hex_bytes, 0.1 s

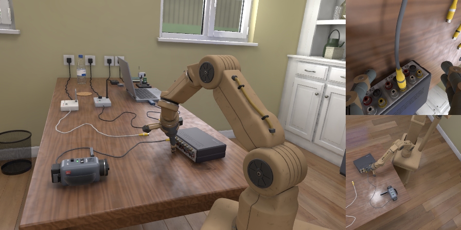R 8 360 871, 3 77 64, -33 -59 73, 87, tips 0 -45 125, 10 56 124, -10 58 124. Camera 402, 2 30 96, 100 -6 0

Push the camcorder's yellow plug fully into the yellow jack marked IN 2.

8008008008008008000008007C77DE8008167FD800800800
